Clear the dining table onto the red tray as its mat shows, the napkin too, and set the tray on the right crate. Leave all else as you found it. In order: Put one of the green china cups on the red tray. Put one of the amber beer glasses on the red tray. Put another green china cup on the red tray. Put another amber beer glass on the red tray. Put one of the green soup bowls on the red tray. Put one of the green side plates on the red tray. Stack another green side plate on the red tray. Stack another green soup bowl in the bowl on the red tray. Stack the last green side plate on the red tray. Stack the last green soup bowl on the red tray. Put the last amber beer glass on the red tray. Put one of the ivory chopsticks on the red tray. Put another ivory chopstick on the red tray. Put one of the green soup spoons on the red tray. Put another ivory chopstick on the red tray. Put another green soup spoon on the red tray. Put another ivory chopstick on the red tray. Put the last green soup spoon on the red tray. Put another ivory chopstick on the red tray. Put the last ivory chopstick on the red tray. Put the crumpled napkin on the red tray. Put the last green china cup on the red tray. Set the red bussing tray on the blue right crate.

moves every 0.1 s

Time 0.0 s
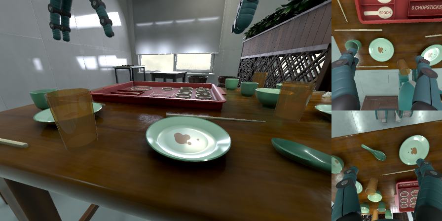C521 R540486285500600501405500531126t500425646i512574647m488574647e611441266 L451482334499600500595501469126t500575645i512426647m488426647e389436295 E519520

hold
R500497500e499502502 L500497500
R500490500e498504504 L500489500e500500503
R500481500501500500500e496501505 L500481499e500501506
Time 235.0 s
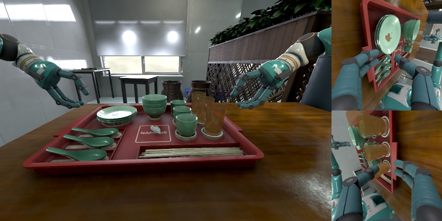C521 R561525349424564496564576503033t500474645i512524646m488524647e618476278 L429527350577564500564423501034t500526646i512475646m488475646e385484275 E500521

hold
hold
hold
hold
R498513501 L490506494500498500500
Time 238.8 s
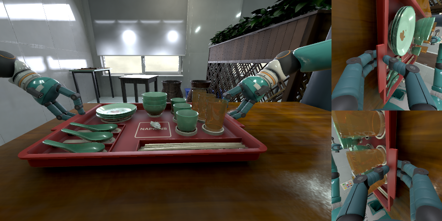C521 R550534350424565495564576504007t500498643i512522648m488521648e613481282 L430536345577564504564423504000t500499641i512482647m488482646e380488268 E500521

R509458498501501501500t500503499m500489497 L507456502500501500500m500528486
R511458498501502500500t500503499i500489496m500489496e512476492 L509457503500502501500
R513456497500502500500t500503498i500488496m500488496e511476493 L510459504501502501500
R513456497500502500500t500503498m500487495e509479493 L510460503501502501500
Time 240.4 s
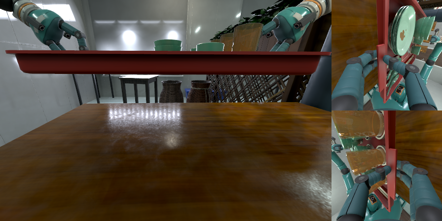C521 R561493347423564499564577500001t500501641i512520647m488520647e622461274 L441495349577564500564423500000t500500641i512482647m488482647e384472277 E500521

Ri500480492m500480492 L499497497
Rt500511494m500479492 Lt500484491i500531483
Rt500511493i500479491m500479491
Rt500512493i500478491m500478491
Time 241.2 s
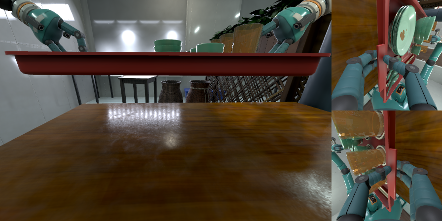C521 R561493347423564499564577500001t500502641i512520647m488519647e622461274 L441495349577564500564423500001t500500641i512482647m488482647e384471276 E500521

Rt500515490i500475489 B497489472
B497485463
Rt500516489i500474488m500474488 B496482455
L501496499500500502500 B494479447
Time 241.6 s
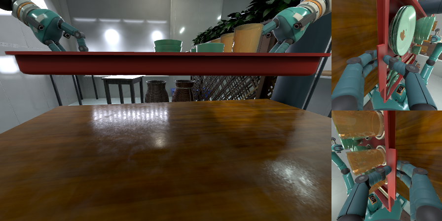C521 R561493347423564499564577500001t500502641i512520647m488519647e622461274 L441495349577564500564423500001t500500642i512482647m488482647e384471276 E500521

Rt500517488i500473487m500473487 L500496498t500486493i500532482 B493477440
B493474434
Rt500518487i500472486m500471486 B493472429
B492471426
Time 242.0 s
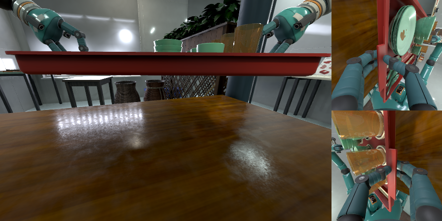C521 R561493347423564499564577500000t500502641i512520647m488519647e622461274 L441495349577564500564423500001t500500642i512482647m488482647e384471276 E500521

B491470423
B491469421
Lt500487494m500530483 B491469420
B491469420
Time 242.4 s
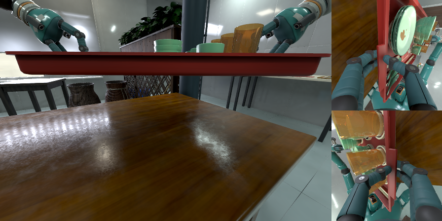C521 R561493347423564499564577500000t500502640i512520647m488519647e622461274 L441495349577564500564423500001t500500642i512482647m488482647e384471276 E500521

B491470422
B491471425
B492472429
L499497498500500501500 B493474434
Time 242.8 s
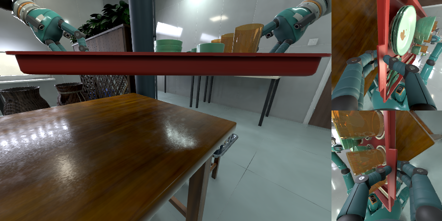C521 R561493347423564499564577500000t500502640i512520647m488519647e622461274 L441495349577564500564423500001t500500642i512482647m488482647e384471276 E500521

B494477440
B494479447
B495482455
L498496498t500487493i500532481m500531482 B496486463
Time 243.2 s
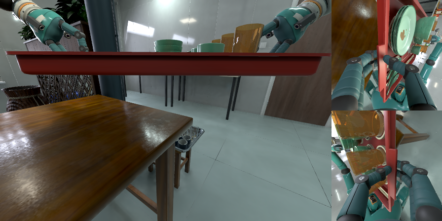C521 R562493347423564499564577500000t500502640i512520647m488519647e622461274 L441495349577564499564423500001t500500642i512482647m488482647e384471277 E500521

R499496499 B498489471
Rt500517489i500471486 B499492481
B499496491
hold
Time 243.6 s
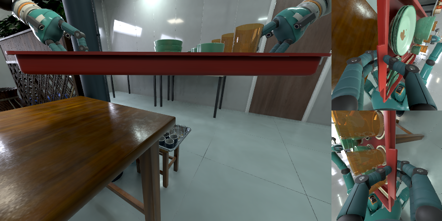C521 R561493347423563499563577500000t500502640i512520647m488519647e622461274 L441495349577564499564423501001t500500642i512482647m488482647e384471276 E500521

hold
hold
hold
L500497499501500502500
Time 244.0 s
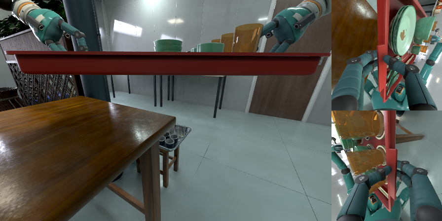C521 R561493347423564499564577500000t500502640i512520647m488519647e622461274 L441495349577564499564423501001t500500642i512482647m488482647e384471276 E500521

Li500533480
hold
hold
R501496499500500500500
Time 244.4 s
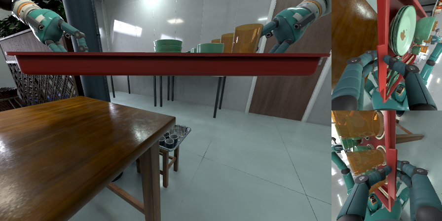C521 R561493347423564499564577500000t500502640i512520647m488519647e622461274 L441495349577564500564423500001t500500642i512482647m488483647e384471276 E500521

B501499500
B503498500
B505497500
B508495500
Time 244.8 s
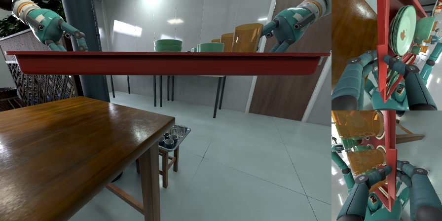C521 R561492347422563499563578500000t500502640i512520647m488519647e622461274 L441495349577564500564423500001t500500642i512482647m488483647e384471277 E500521

R501497499 B511492500
B514490500
B516488500
B519487500
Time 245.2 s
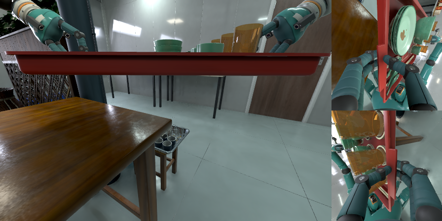C521 R561493347422563499563578500000t500502640i512520647m488519647e622461274 L441495349577564500564423500001t500500642i512482647m488483647e384471276 E500521

B521485500
Rt500516489i500471485m500470485 B524483500
B526482501
B528480501
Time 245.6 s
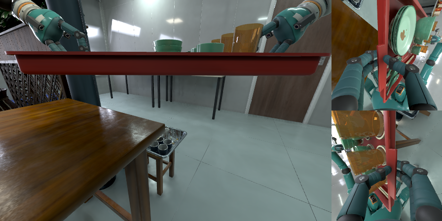C521 R561493347422563499563578500000t500502640i512519647m488519647e622461274 L441495349577564500564423500001t500500642i512482647m488483647e384471276 E500521

B531478500
B533477500
B535475500
B537474500
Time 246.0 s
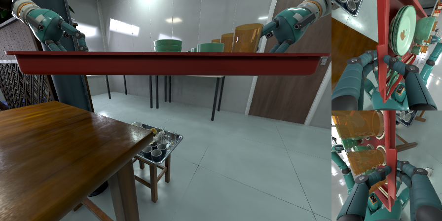C521 R561493347422563499563578500000t500502640i512519647m488519647e622461274 L441495349577564500564423500001t500500642i512482647m488483647e384471276 E500521

B540472500
B542471501
B543470501
Rt500516490 B545469500
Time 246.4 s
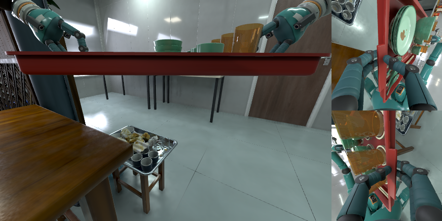C521 R561493347422563499563578500000t500502640i512519647m488519647e622461274 L441495349577564500564423500001t500500642i512482647m488483647e384471276 E500521

B546467500
B548466500
B549465501
B551464501
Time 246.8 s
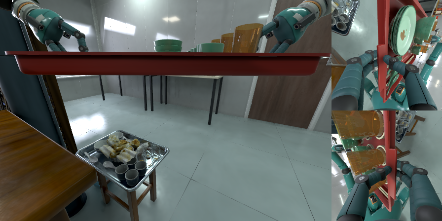C521 R561493347422563499563578500000t500502641i512519647m488519647e622461274 L441495349577564500564423500001t500500642i512482647m488483647e384471276 E500521

B552463501
B553463500
B554462500
B555462500
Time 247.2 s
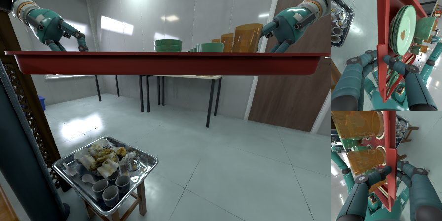C521 R561493347422563499563578500000t500502641i512519647m488519647e622461274 L441495349577564500564423500001t500500642i512482647m488483647e384471276 E500521

B556461501
B556460501
B556460500
Rt500515491i500470485 B557460500
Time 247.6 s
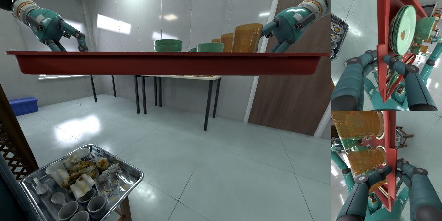C521 R561493347422563499563578500000t500502641i512519647m488519647e622461274 L441495349577564500564423500001t500500642i512482647m488483647e384471276 E500521

B557460500
B557460501
B557460501
B557460501
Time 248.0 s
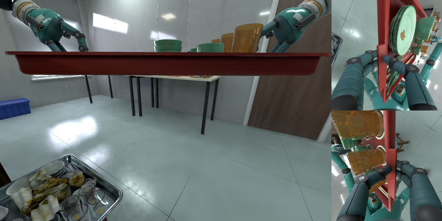C521 R561493347422563499563578500000t500502641i512519647m488519647e622461274 L441495349577564500564423500001t500500642i512482647m488483647e384471276 E500521

B557460500
B557460500
B556460500
B555461501
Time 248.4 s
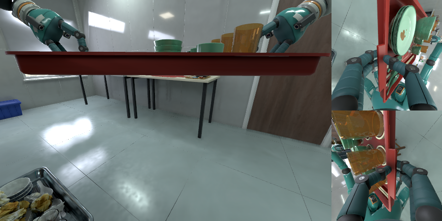C521 R561493347422563499563578500000t500502641i512519647m488519647e622461274 L441495349577564500564423500001t500500642i512482647m488483647e384471276 E500521

B554462501
B553463500
B552463500
B551464500
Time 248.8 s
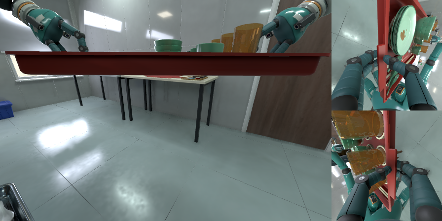C521 R561493347422563499563578500000t500502641i512519647m488519647e622461274 L441495349577564500564423500001t500500642i512482647m488483647e384471276 E500521

B550465501
B549466501
B547467500
B545468500
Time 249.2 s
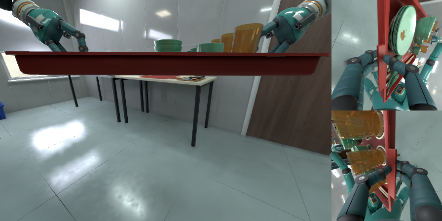C521 R561493347422563499563578500000t500502641i512519647m488519647e622461274 L441495349577564500564423500001t500500642i512482647m488483647e384471276 E500521

B544469500
B542470501
B540472501
B538473500
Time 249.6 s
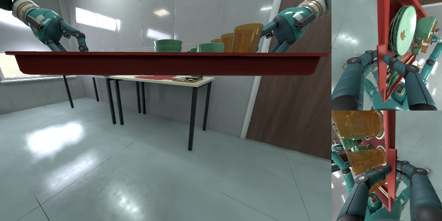C521 R561493347422563499563578500000t500502641i512519647m488519647e622461274 L441495349577564500564423500001t500500642i512482647m488483647e384471276 E500521

B536475500
B534476500
Rt500514492i500470484m500470484 B532478500
B529479500
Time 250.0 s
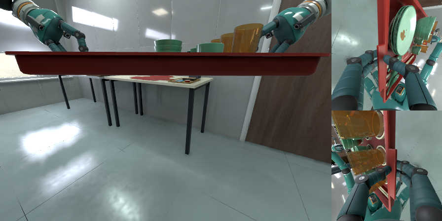C521 R561493347422563499563578500000t500502641i512519647m488519647e622461274 L441495349577564500564423500001t500500642i512482647m488483647e384471276 E500521

B527481500
B525483501
B522485501
B519486500
